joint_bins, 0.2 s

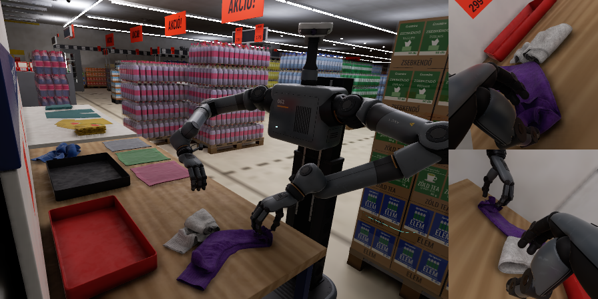R joints 35 70 -47 112 118 -41 -58, 508 -126 102, 6 33 -94, 18 92 34, 50, tips 17 13 123, 27 80 125, 6 80 125, -16 80 121. L joints 32 84 -82 133 -12 -37 88, 431 163 48, 15 -7 -99, -90 40 -16, 47, tips 17 -16 124, 26 -78 125, 6 -80 125, -15 -77 121. Torso joints 670. Base. Camera 1026 654 537, -61 -74 -29, -78 63 4

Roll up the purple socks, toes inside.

128 128 128 128 128 128 128 134 128 128 128 128 128 128 128 128 128 128 128 128 118 127 132 125 111 131 138 125 128 128 128 128 128 128 128 129 128 128 128 128 128 128 128 128
